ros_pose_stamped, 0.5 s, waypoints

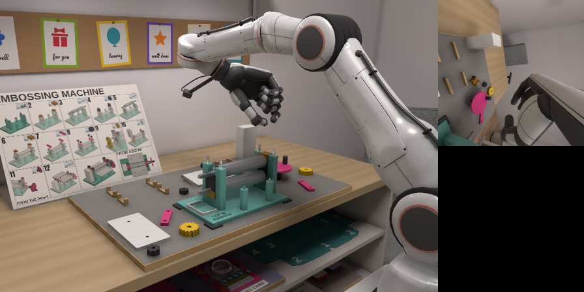R 580 -159 183, -70 -17 -70, 23 -97 1, 16, tips 24 40 154, 25 94 156, 9 62 105, -14 57 94, -31 56 85. Base. Camera -160 634 415, 75 -61 -27, -63 -78 2
pose: {position: {x: 0.5799, y: -0.1585, z: 0.1830}, orientation: {x: 0.915, y: 0.107, z: -0.387, w: 0.049}}
gripper: {position: 0.0162}
thumb: {thumb_x: 0.0240, thumb_y: 0.0403, thumb_z: 0.1543}
index: {index_x: 0.0245, index_y: 0.0936, index_z: 0.1564}
middle: {middle_x: 0.0087, middle_y: 0.0620, middle_z: 0.1051}
ring: {ring_x: -0.0138, ring_y: 0.0572, ring_z: 0.0936}
little: {little_x: -0.0306, little_y: 0.0558, little_z: 0.0846}
base: {forward: 0.0000, left: 0.0000, turn_left: 0.000}

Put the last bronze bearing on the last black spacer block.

pose: {position: {x: 0.6296, y: -0.2185, z: 0.0519}, orientation: {x: 0.896, y: 0.225, z: -0.371, w: 0.092}}
gripper: {position: 0.0163}
thumb: {thumb_x: 0.0248, thumb_y: 0.0402, thumb_z: 0.1543}
index: {index_x: 0.0245, index_y: 0.0934, index_z: 0.1563}
middle: {middle_x: 0.0084, middle_y: 0.0622, middle_z: 0.1048}
ring: {ring_x: -0.0138, ring_y: 0.0572, ring_z: 0.0938}
little: {little_x: -0.0303, little_y: 0.0558, little_z: 0.0847}
base: {forward: 0.0000, left: 0.0002, turn_left: 0.000}
